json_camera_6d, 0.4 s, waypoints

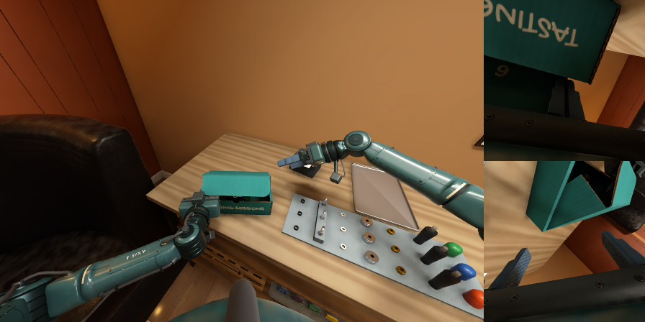R 165 13 572, -78 29 55, -59 -9 -80, 110. L -124 95 568, -2 -45 89, -100 8 2, 2. Base. Camera 513, 0 -81 -59
{"right": {"position": [0.165, 0.013, 0.572], "rotation": [0.181, 0.952, -0.245, -0.594, -0.093, -0.799], "gripper": 0.110}, "left": {"position": [-0.124, 0.095, 0.568], "rotation": [0.080, 0.889, 0.450, -0.997, 0.080, 0.020], "gripper": 0.002}, "base": [0.000, 0.000, 0.000]}

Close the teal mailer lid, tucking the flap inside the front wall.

{"right": {"position": [0.125, -0.003, 0.611], "rotation": [0.205, 0.949, -0.238, -0.338, -0.159, -0.928], "gripper": 0.110}, "left": {"position": [-0.125, 0.096, 0.570], "rotation": [0.078, 0.899, 0.432, -0.997, 0.082, 0.010], "gripper": 0.004}, "base": [0.000, 0.000, 0.000]}
